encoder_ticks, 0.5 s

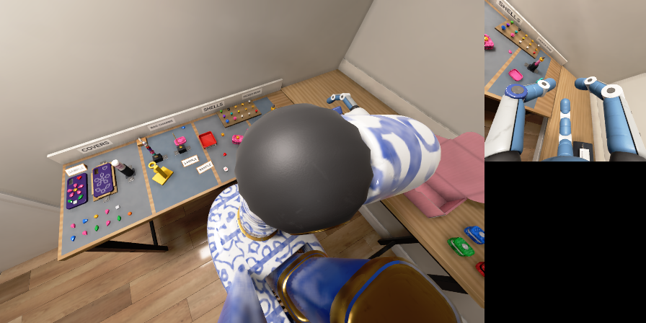R joints 72 -15 -37 136 -113 -73 127, 172 -314 1158, 88 -33 -34, -21 -92 34, 36, tips 0 -26 146, 22 13 146, -22 13 146. Torso joints 504. Base. Camera -5 115 1511, 41 -27 -87, -55 -84 0
2872,1883,1621,3600,757,1219,3498,36,0,-26,146,22,13,146,-22,13,146,504,0,0,2048

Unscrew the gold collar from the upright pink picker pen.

2756,1979,1804,3508,1013,1644,3578,36,0,-26,146,23,13,147,-23,13,147,504,0,0,2048
